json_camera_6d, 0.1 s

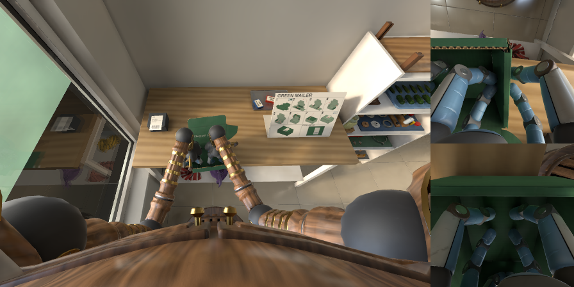R 7 83 1050, 0 47 88, -60 70 -38, 43, tips 0 -31 179, 31 0 179, 0 31 179, -31 0 179. L -136 97 1017, 1 46 89, -61 71 -36, 25, tips 0 25 175, 19 -6 172, 7 -19 171, -22 4 173. Base. Head -1 62. Camera 1836, 0 -47 -88
{"right": {"position": [0.007, 0.083, 1.050], "rotation": [0.799, 0.532, -0.278, -0.601, 0.705, -0.377], "gripper": 0.043, "thumb": [0.000, -0.031, 0.179], "index": [0.031, 0.000, 0.179], "middle": [0.000, 0.031, 0.179], "ring": [-0.031, 0.000, 0.179]}, "left": {"position": [-0.136, 0.097, 1.017], "rotation": [0.795, 0.533, -0.290, -0.607, 0.709, -0.359], "gripper": 0.025, "thumb": [0.000, 0.025, 0.175], "index": [0.019, -0.006, 0.172], "middle": [0.007, -0.019, 0.171], "ring": [-0.022, 0.004, 0.173]}, "base": [0.000, 0.000, 0.000], "head": [-0.016, 1.081]}

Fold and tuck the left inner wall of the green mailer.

{"right": {"position": [0.009, 0.087, 1.056], "rotation": [0.800, 0.531, -0.281, -0.600, 0.705, -0.378], "gripper": 0.047, "thumb": [0.000, -0.034, 0.180], "index": [0.033, 0.002, 0.180], "middle": [0.001, 0.032, 0.180], "ring": [-0.033, -0.001, 0.180]}, "left": {"position": [-0.139, 0.106, 1.029], "rotation": [0.797, 0.532, -0.285, -0.603, 0.704, -0.374], "gripper": 0.009, "thumb": [0.000, 0.011, 0.167], "index": [0.003, 0.000, 0.163], "middle": [0.000, -0.003, 0.162], "ring": [-0.004, 0.000, 0.162]}, "base": [0.000, 0.000, 0.000], "head": [-0.014, 1.081]}
